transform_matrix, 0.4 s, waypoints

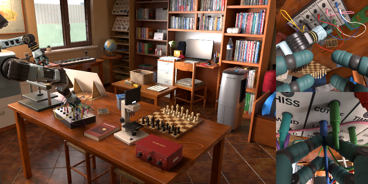R 607 93 858, 63 14 -77, -21 98 1, 0, tips 19 -5 130, 19 11 130, -19 5 131, -19 -4 131. L 441 205 1166, 32 -30 -90, 69 73 0, 20, tips 19 18 109, 19 -18 109, -19 -18 109, -19 18 109. Base. Camera -434 -1495 1538, 70 64 -30, 67 -74 0
right matrix: -0.750 -0.208 0.628 0.607 -0.156 0.978 0.138 0.093 -0.643 0.006 -0.766 0.858; gripper: 0.000; thumb: 0.019 -0.005 0.130; index: 0.019 0.011 0.130; middle: -0.019 0.005 0.131; ring: -0.019 -0.004 0.131
left matrix: -0.654 0.685 0.320 0.441 0.616 0.729 -0.300 0.205 -0.439 0.001 -0.899 1.166; gripper: 0.020; thumb: 0.019 0.018 0.109; index: 0.019 -0.018 0.109; middle: -0.019 -0.018 0.109; ring: -0.019 0.018 0.109
base: 0.000 0.000 0.000

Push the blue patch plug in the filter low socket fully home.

right matrix: -0.748 -0.209 0.630 0.608 -0.157 0.978 0.138 0.093 -0.645 0.004 -0.764 0.855; gripper: 0.010; thumb: 0.019 -0.018 0.131; index: 0.019 0.017 0.130; middle: -0.019 0.016 0.130; ring: -0.019 -0.016 0.130
left matrix: -0.654 0.685 0.320 0.441 0.616 0.728 -0.300 0.205 -0.438 0.001 -0.899 1.166
